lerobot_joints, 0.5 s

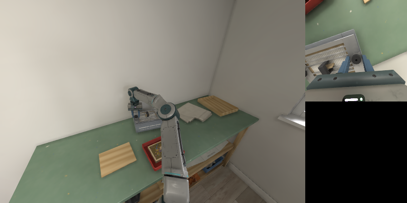R joints 36 64 68 59 -57 86 41, 707 -110 973, 0 0 -100, 41 91 0, 38. Torso joints 495. Base. Camera 4 107 1531, 76 -41 -50, -47 -88 0
{"j1.pos": 36.5, "j2.pos": 64.1, "j3.pos": 67.9, "j4.pos": 59.0, "j5.pos": -56.6, "j6.pos": 86.0, "j7.pos": 40.8, "grip.pos": 34, "t1.pos": 494.7, "forward.pos": 0.0, "left.pos": 0.0, "turn_left.pos": 0.0}

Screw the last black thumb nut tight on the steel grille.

{"j1.pos": 37.5, "j2.pos": 68.0, "j3.pos": 75.7, "j4.pos": 58.5, "j5.pos": -63.6, "j6.pos": 90.0, "j7.pos": -22.8, "grip.pos": 34, "t1.pos": 495.2, "forward.pos": 0.0, "left.pos": 0.0, "turn_left.pos": 0.0}
